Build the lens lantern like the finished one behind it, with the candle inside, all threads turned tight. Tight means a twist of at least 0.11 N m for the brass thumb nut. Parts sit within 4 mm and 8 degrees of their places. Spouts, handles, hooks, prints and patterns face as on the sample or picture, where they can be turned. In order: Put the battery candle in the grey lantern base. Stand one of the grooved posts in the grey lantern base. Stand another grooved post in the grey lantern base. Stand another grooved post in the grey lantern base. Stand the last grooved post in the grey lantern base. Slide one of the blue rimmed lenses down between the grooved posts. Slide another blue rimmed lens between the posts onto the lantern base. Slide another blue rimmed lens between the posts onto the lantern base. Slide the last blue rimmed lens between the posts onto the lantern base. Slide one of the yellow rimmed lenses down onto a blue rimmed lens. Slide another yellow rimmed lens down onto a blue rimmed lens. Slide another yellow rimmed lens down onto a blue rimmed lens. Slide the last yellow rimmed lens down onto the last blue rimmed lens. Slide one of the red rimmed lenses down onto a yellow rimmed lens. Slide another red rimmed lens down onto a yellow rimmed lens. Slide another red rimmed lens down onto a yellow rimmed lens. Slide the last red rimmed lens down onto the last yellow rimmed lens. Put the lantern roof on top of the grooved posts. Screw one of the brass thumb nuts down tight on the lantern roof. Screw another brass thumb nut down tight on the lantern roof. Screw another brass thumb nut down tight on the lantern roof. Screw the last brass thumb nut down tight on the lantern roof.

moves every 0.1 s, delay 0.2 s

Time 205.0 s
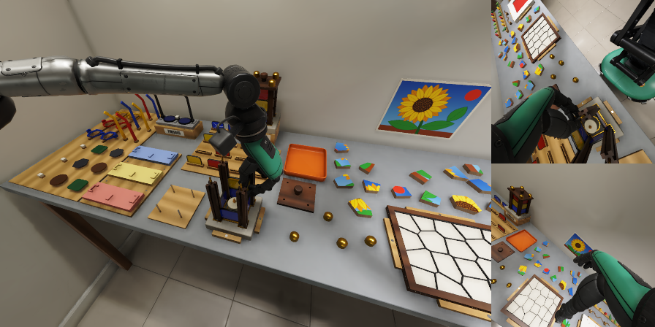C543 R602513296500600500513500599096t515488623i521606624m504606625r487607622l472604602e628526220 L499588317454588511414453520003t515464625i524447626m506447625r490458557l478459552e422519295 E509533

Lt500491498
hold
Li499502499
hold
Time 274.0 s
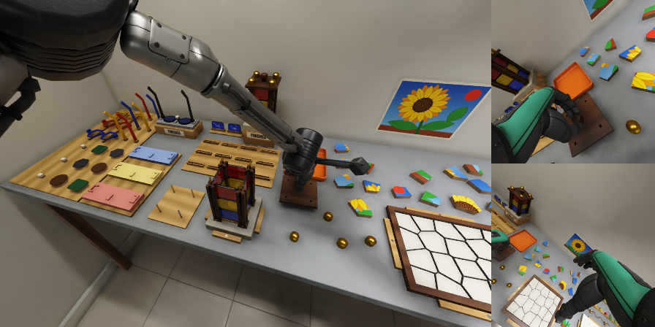C543 R602514296500600500513500599096t515488623i521606624m504606625r487607622l472604602e628526220 L534600337500600500473500404015t516468624i524438625m507439625r490460563l479460557e462502290 E509533

L497432499501500500500t501485495m499509496l500500498e459505507
L486437496t501484495r500500497l500500498e460501502
L472444491500499500500i498508497l500500498
L456459485r500499497l500499498
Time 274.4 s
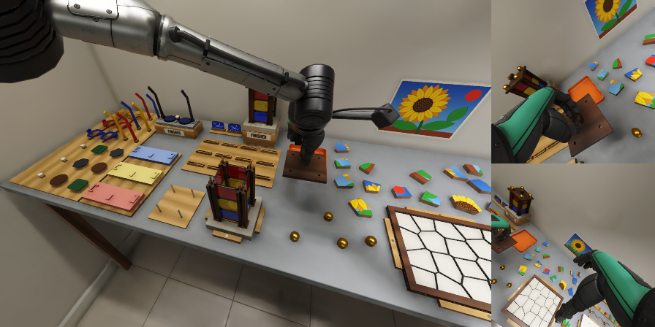C543 R602514296500600500513500599096t515488623i521606624m504606625r487607622l472604602e628526220 L532574336500600501473501404014t515468624i524438625m506440625r490460560l479460554e444502292 E509533

L445476479
L438489476499499501500e440494478
L437495476r500499499l500499499e440499474
L442497478e443506473
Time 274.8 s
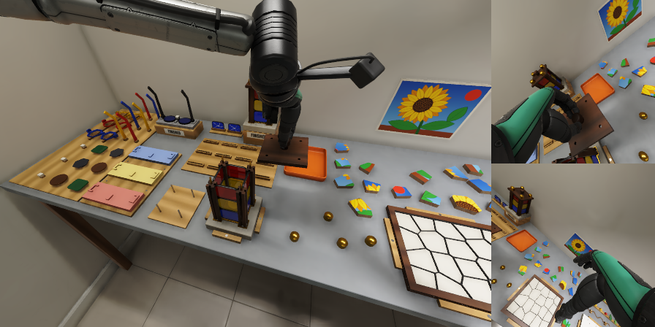C543 R602514296500600500513500599096t515488623i521606624m504606625r487607622l472604602e628526220 L509561327500600501474501403014t515468624i523438625m506440625r490459557l479459552e422499285 E509533

L450500481e450512475
L466507486r499499499l500499499e467511483
L481513492
L493512497
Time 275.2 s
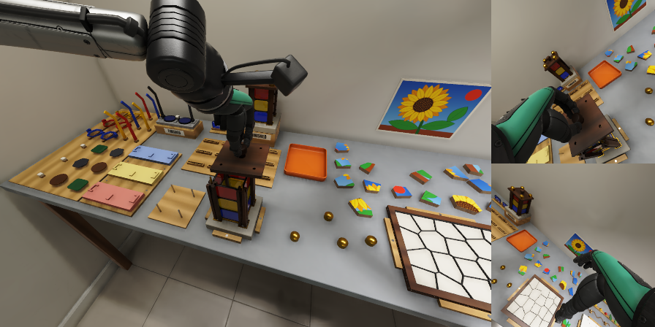C543 R602514296500600500513500599096t515488623i521606624m504606625r487607622l472604602e628526220 L492561321500600501474501403014t515468624i523438625m505440625r490458557l478458551e403502275 E509533

hold
L500501500499499500500
hold
hold
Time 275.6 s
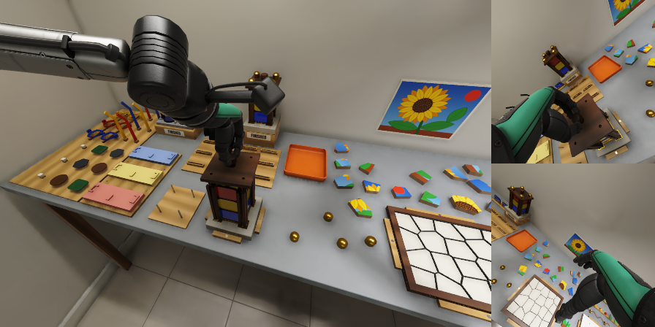C543 R602514296500600500513500599096t515488623i521606624m504606625r487607622l472604602e628526220 L490565320500600500475500403014t515468624i523438625m505440625r490458556l478458551e401504275 E509533

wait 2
L500501498503504502500
L499503497506506503500
L498505498505505502500
L499505499502502501500
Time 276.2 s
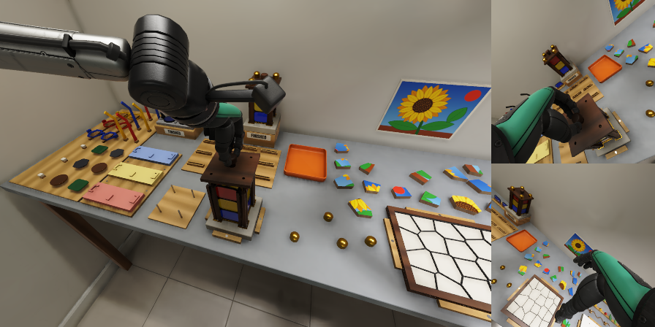C543 R602514296500600500513500599096t515488623i521606624m504606625r487607622l472604602e628526220 L490565320498600503472502404014t515468624i523438625m505440625r490458556l478458551e401504275 E509533

L500503500
hold
hold
hold
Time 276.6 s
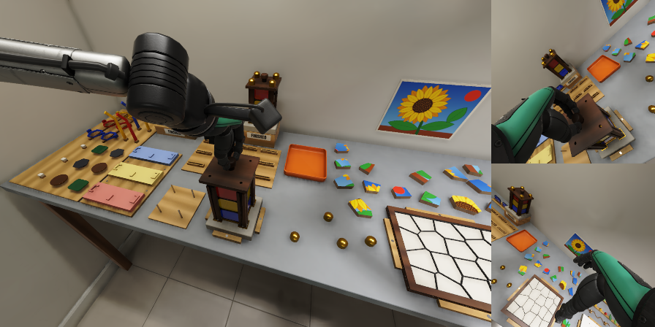C543 R602514296500600500513500599096t515488623i521606624m504606625r487607622l472604602e628526220 L490567320497600506469504405014t515468624i523438625m505440625r490458556l478458551e401504275 E509533

hold
L500502500
L500504500
L500506500t500485495m500509496
L500506500
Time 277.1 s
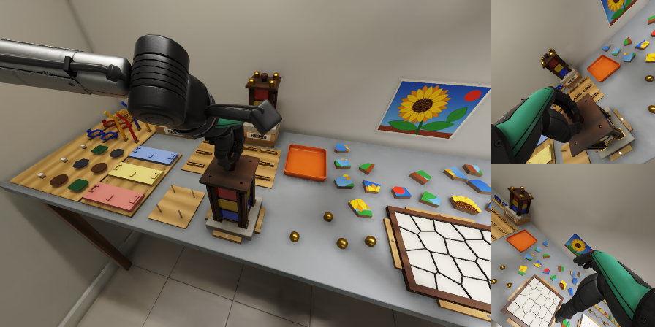C543 R602514296500600500513500599096t515488623i521606624m504606625r487607622l472604602e628526220 L490568320497600506469504405014t515468624i523438625m505440625r490458556l478458551e401505275 E509533

L500506500
L500506499
hold
hold
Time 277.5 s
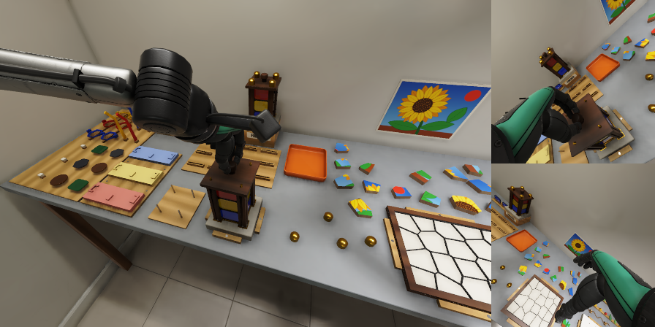C543 R602514296500600500513500599096t515488623i521606624m504606625r487607622l472604602e628526220 L490571320497600506469504405014t515468624i523438625m506440625r490458556l478458551e401506276 E509533

L500500500
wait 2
Lt500492498i500504499m500505498
Lt500499500i500500501m500501500
Lt500501500i500499500m500499500
Lt500502500i499498500m500498500
Lt500502500m500497500
Lt500502500i500497500m500497500
Lt500508500i500492500m500490500r500500503l500502503
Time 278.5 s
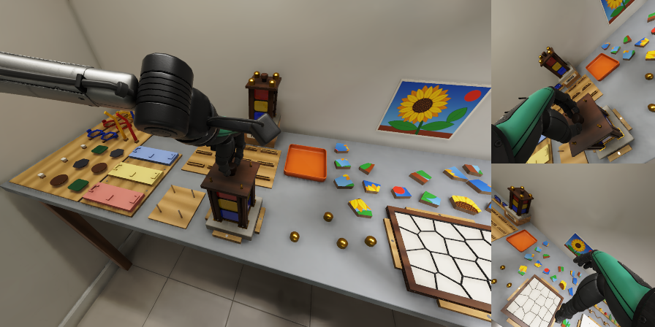C543 R602514296500600500513500599096t515488623i521606624m504606625r487607622l472604602e628526220 L490571320497600506469504405019t515471624i523436625m506438625r490458556l478458551e401506276 E509533

Lm500490500r500501504l500501503
Li500495500r501503504l501502506
Lm501497500r500501505l501500504
Li501499500r500501505l500500503
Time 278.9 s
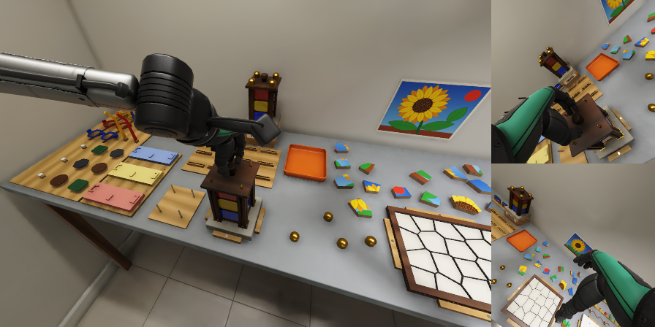C543 R602514296500600500513500599096t515488623i521606624m504606625r487607622l472604602e628526220 L490571320497600506469504405034t515478624i523429625m506429625r490458559l478459553e401506276 E509533

Lr500500504l500500502
hold
Lr500500502
L499494500r500500501l500500501
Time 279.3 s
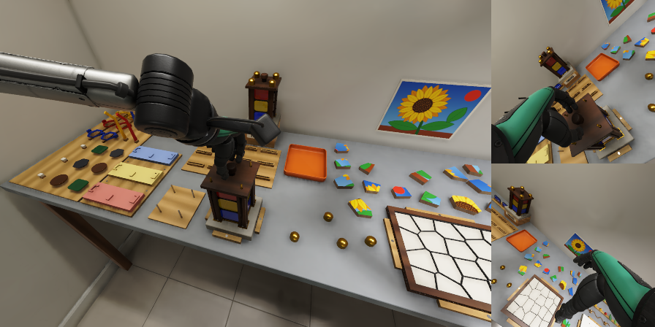C543 R602514296500600500513500599096t515488623i521606624m504606625r487607622l472604602e628526220 L490571320497600506469504405037t515479624i524427625m507427625r490460565l478460558e401506276 E509533

L499483500e498493493
L502477499l501501501
L507479497
L516492494500502500500
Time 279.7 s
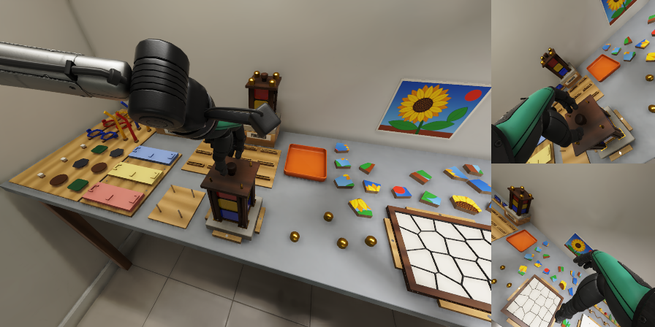C543 R602514296500600500513500599096t515488623i521606624m504606625r487607622l472604602e628526220 L490565319497600506469504405037t515479624i524427625m507427625r490460566l478460559e401503274 E509533

L527510489499503499500
L538525484498504499500e535493522
L546532480498504499500e546494526
L549535479498504499500e553497526
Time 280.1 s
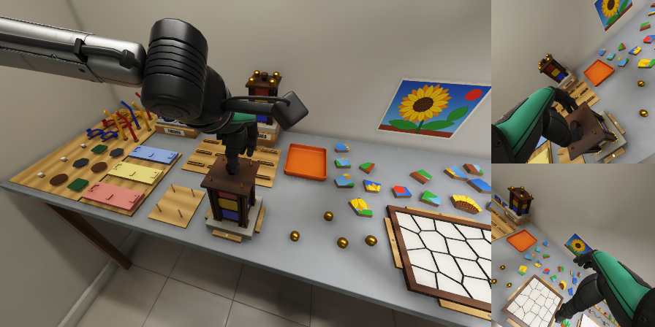C543 R602514296500600500513500599096t515488623i521606624m504606625r487607622l472604602e628526220 L500567316498600505466503406037t515479624i524427625m507427625r490460566l479461559e409501279 E509533

L548538478497504499500e553506526
L542540481498504499500e550512523
L534544484498503499500e544517520
L524548489499503499500e537522517
